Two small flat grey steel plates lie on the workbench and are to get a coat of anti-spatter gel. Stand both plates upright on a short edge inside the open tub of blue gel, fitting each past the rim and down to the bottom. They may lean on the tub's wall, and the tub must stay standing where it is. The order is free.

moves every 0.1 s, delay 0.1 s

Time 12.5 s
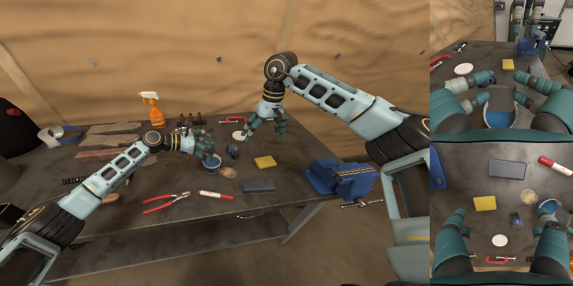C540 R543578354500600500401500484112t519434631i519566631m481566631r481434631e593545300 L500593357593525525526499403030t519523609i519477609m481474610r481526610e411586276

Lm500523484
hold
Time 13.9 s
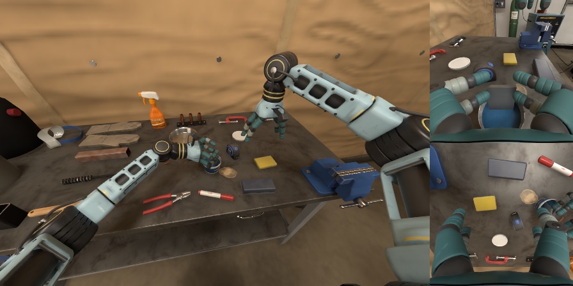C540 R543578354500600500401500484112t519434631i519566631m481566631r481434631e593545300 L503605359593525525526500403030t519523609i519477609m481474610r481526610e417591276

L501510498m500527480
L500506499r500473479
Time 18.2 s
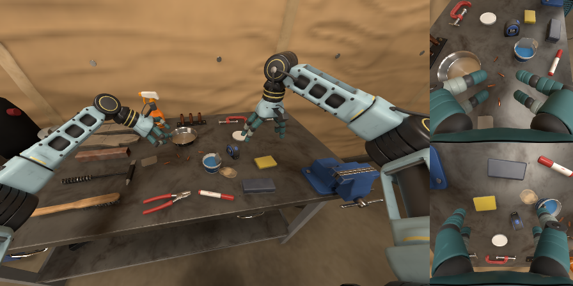C540 R543578354500600500401500484112t519434631i519566631m481566631r481434631e593545300 L451589365566571525536500407039t519528613i519472612m481472613r481528612e400563277

L455541509492496520500
L463547507493496518500
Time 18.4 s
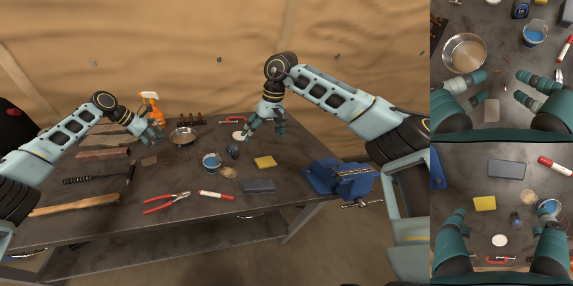C540 R543578354500600500401500484112t519434631i519566631m481566631r481434631e593545300 L442594367556580523539499408039t519528613i519472612m481472613r481528612e402560279

L475548505495497513500
L485544502497498509500
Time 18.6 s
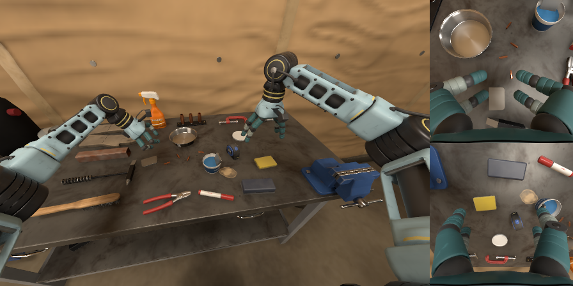C540 R543578354500600500401500484112t519434631i519566631m481566631r481434631e593545300 L435602369547586520541499409039t519528613i519472612m481472613r481528612e405560281

L493534500
L497523499
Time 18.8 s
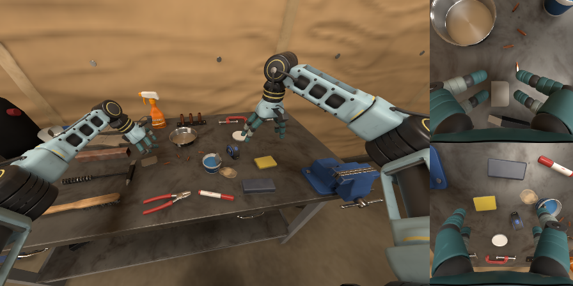C540 R543578354500600500401500484112t519434631i519566631m481566631r481434631e593545300 L432609370542589519542499409039t519528613i519472612m481472613r481528612e408562282

L499512498
hold
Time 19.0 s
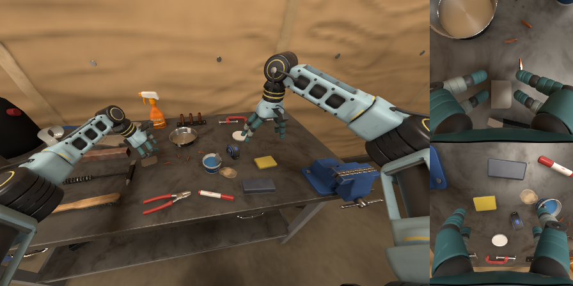C540 R543578354500600500401500484112t519434631i519566631m481566631r481434631e593545300 L431614370540590518542499409039t519528613i519472612m481472613r481528612e409564282

hold
hold
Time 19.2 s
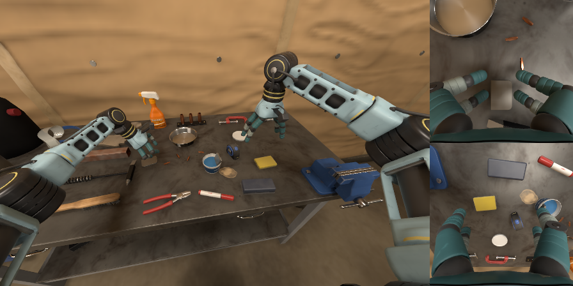C540 R543578354500600500401500484112t519434631i519566631m481566631r481434631e593545300 L431616370540590518542500409039t519528613i519472612m481472613r481528612e409564283

hold
hold
hold
L501499498
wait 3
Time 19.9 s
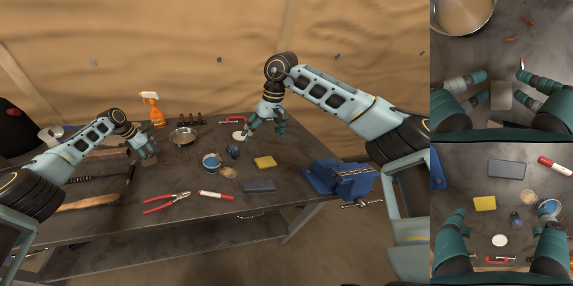C540 R543578354500600500401500484112t519434631i519566631m481566631r481434631e593545300 L431616370540590519542500409039t519528613i519472612m481472613r481528612e409564283

L500502498
L500505498
L500509498
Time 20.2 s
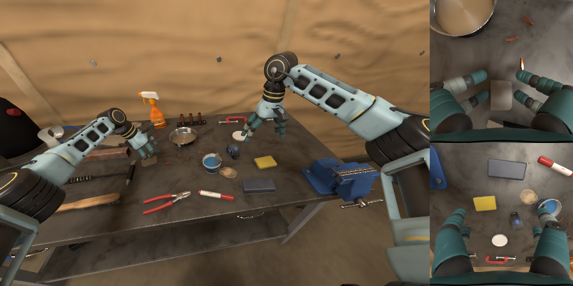C540 R543578354500600500401500484112t519434631i519566631m481566631r481434631e593545300 L431616370540590519542500409039t519528613i519472612m481472613r481528612e409564283

L500513497
L500517497
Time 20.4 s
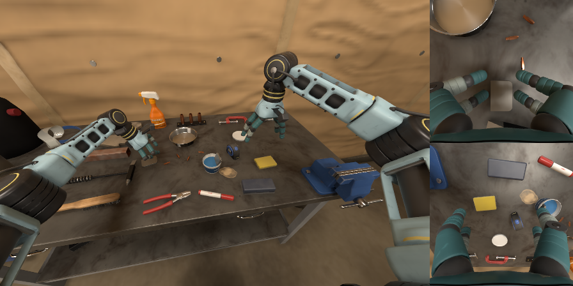C540 R543578354500600500401500484112t519434631i519566631m481566631r481434631e593545300 L431617370540590519542500409039t519528613i519472612m481472613r481528612e409565283

L500518498
L501515498
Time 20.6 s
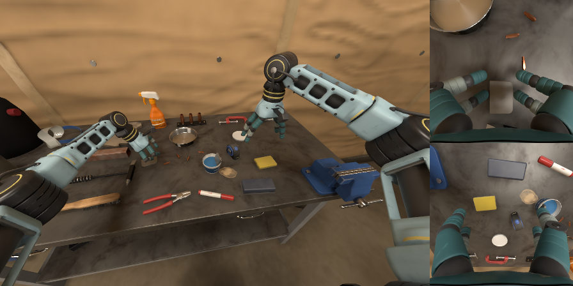C540 R543578354500600500401500484112t519434631i519566631m481566631r481434631e593545300 L431620370540590518542500409039t519528613i519472612m481472613r481528612e409566282

L501512498
L501510498
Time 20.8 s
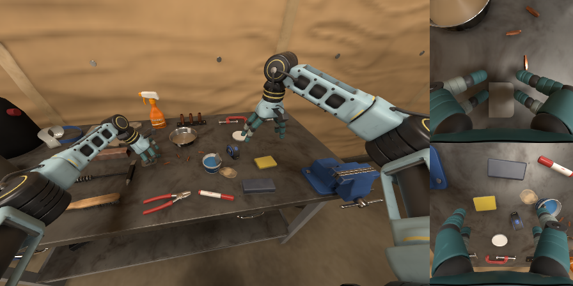C540 R543578354500600500401500484112t519434631i519566631m481566631r481434631e593545300 L431623370540590518542500409039t519528613i519472612m481472613r481528612e410568283

L500509498r500499500
L500507498t500498499i500504499m500504499r500496499
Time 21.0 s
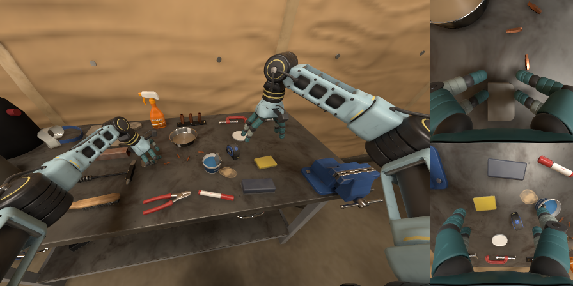C540 R543578354500600500401500484112t519434631i519566631m481566631r481434631e593545300 L431625370540590518542500409039t519528613i519472612m481472613r481528612e411569283

L500505498t500499498i500501499m500501498r500499499
Lt500497499i500505498m500505498r500495498
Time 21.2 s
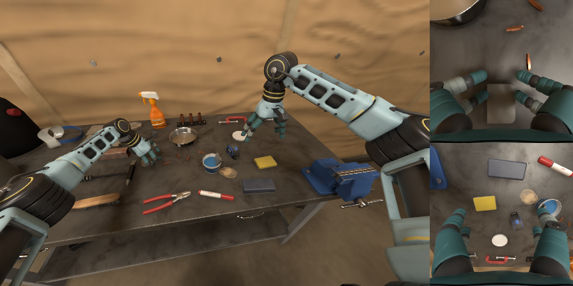C540 R543578354500600500401500484112t519434631i519566631m481566631r481434631e593545300 L431626370540590518542500409039t519528613i519473612m481472613r481527612e411569283

Lt500494497i500509495m500510495r500491495
Lt500501500i500499500m500500499r500501500
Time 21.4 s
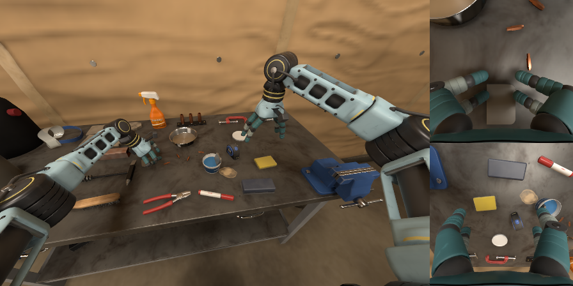C540 R543578354500600500401500484112t519434631i519566631m481566631r481434631e593545300 L431627370540590519542500409036t519526611i519474611m481473611r481526611e411569283

Lt500499498i500500499r500501500
Lt500500499m500503498r500497498
